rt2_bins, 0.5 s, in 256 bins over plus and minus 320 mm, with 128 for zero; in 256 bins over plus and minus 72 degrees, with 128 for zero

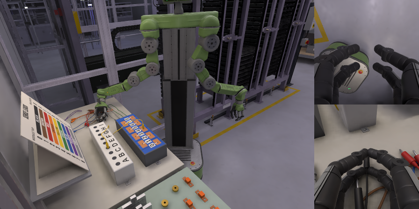R 312 -572 847, 88 20 -42, 22 -98 0, 0, tips 18 -3 148, 18 8 148, -18 9 146, -18 -9 146. L 3 489 670, 0 1 -100, 89 47 0, 24, tips 18 20 146, 18 -20 147, -18 -20 147, -18 20 147. Base. Camera 1394 6 1586, -86 -12 -49, -11 99 -6

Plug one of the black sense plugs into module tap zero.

0 128 128 134 128 128 128 255 128 128 128 128 128 128 128 128 128 128 128 128 128 128 128 128 128 128 208 128 128 128 128 128 128 128 128 128 128 128 128 128 128 128
